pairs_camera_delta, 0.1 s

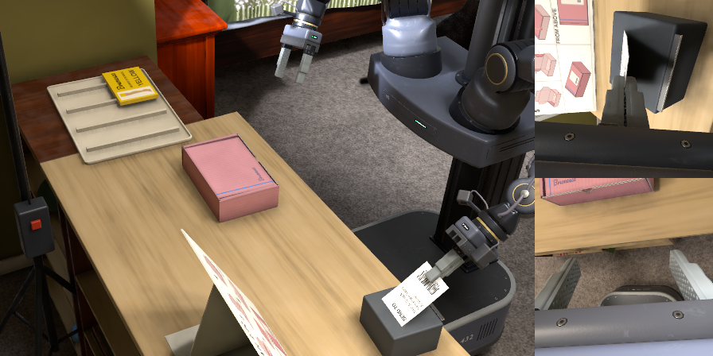R 55 -256 1912, -30 94 14, -48 -28 83, 90. L 315 186 1447, -73 67 14, 56 47 68, 0. Base. Camera 1870, 4 -79 -61

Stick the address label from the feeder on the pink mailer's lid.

R: position x=+0 y=+0 z=+0 rotation rx=+0.0 ry=+0.0 rz=+0.0 | L: position x=-17 y=-30 z=-16 grip=+1 | base forward=+0 left=+0 turn_left=+0.0
